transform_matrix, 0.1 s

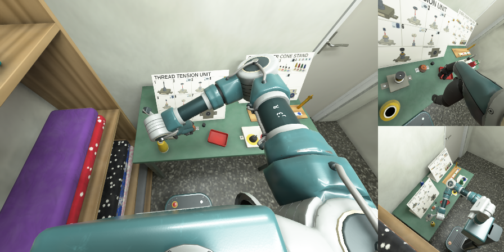R 415 1 183, 0 0 -100, 61 -79 0, 52, tips 15 13 125, 24 80 126, 6 80 125, -10 40 66, -22 40 59. Base. Head -5 60. Camera 120 -7 757, 49 -4 -87, -9 -100 0
matrix: 0.793 0.610 0.003 0.415 0.610 -0.793 -0.002 0.001 0.001 0.004 -1.000 0.183; gripper: 0.052; thumb: 0.015 0.013 0.125; index: 0.024 0.080 0.126; middle: 0.006 0.080 0.125; ring: -0.010 0.040 0.066; little: -0.022 0.040 0.059
base: 0.000 0.000 0.000
head: -0.087 1.049

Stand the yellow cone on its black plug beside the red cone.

matrix: 0.754 0.657 0.002 0.415 0.657 -0.754 -0.001 0.055 0.001 0.002 -1.000 0.175; gripper: 0.053; thumb: 0.014 0.014 0.125; little: -0.021 0.040 0.058
head: -0.086 1.047
